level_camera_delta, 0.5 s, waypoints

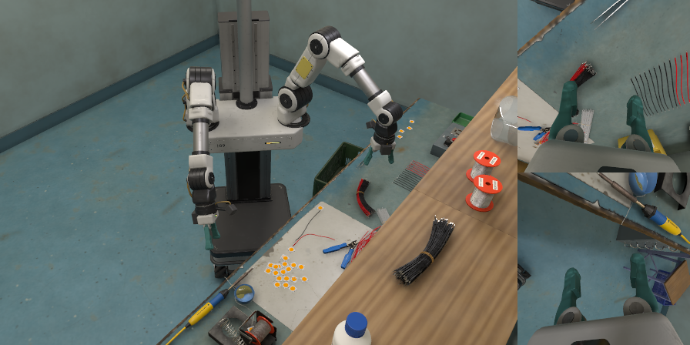R -145 1050 860, 15 86 -49, -14 -47 -87, 72. L 411 1001 1171, 0 100 0, 100 0 8, 72. Camera 1108, 0 67 74, 100 1 0

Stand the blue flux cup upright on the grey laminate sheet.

R553493423491565445500 L500500500
